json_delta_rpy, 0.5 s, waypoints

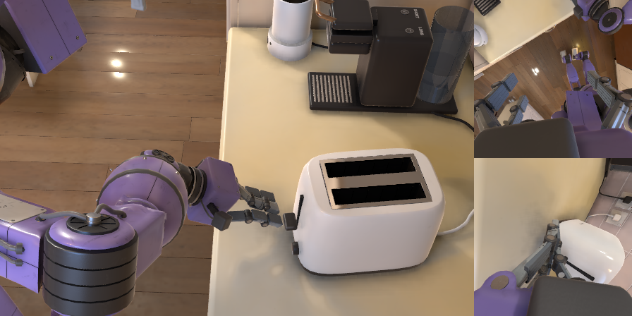R 578 116 945, 72 39 -57, 50 27 82, 0. L 335 242 1292, 0 0 -100, 0 -100 0, 128. Camera 703 -539 1843, -18 63 -75, 96 29 1

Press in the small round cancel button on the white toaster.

{"right": {"position": {"x": 5.7, "y": 2.0, "z": -3.7}, "rotation": {"roll": -0.1, "pitch": 0.5, "yaw": 0.0}}, "left": {"position": {"x": 0.0, "y": -0.1, "z": -0.1}}}
